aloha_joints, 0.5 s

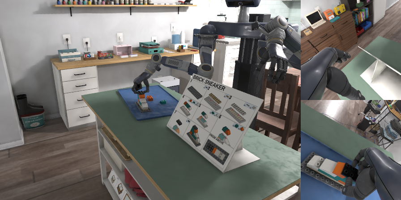R joints -34 64 81 95 -40 -72 -35, 558 -310 76, 3 6 -100, 93 -37 1, 16, tips 18 26 106, 18 68 107, 6 45 62, -10 43 56, -22 42 51. L joints 76 87 -49 117 62 -108 87, 440 369 315, 33 -17 -93, -56 -83 -5, 96, tips 15 12 123, 21 -106 124, 4 -106 125, -13 -107 122, -28 -104 102. Torso joints 530. Base. Camera 1365 814 569, -58 -73 -36, -78 62 -1
[1.320, 1.512, -0.862, 2.037, 1.075, -1.879, 1.510, 1.00, 0.015, 0.012, 0.123, 0.021, -0.106, 0.124, 0.004, -0.106, 0.125, -0.013, -0.107, 0.122, -0.028, -0.104, 0.102, -0.601, 1.122, 1.409, 1.661, -0.705, -1.250, -0.617, 0.17, 0.018, 0.026, 0.106, 0.018, 0.068, 0.107, 0.006, 0.045, 0.062, -0.010, 0.043, 0.056, -0.022, 0.042, 0.051, 0.530, 0.000, 0.000, 0.000]

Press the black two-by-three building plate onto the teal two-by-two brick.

[1.323, 1.513, -0.857, 2.038, 1.078, -1.881, 1.508, 1.00, 0.015, 0.012, 0.123, 0.021, -0.106, 0.124, 0.004, -0.106, 0.125, -0.013, -0.107, 0.122, -0.028, -0.104, 0.102, -0.653, 1.189, 1.356, 1.811, -0.757, -1.336, -0.664, 0.32, 0.016, 0.015, 0.108, 0.016, 0.079, 0.108, 0.006, 0.044, 0.068, -0.010, 0.039, 0.060, -0.021, 0.040, 0.056, 0.530, 0.000, 0.000, 0.000]
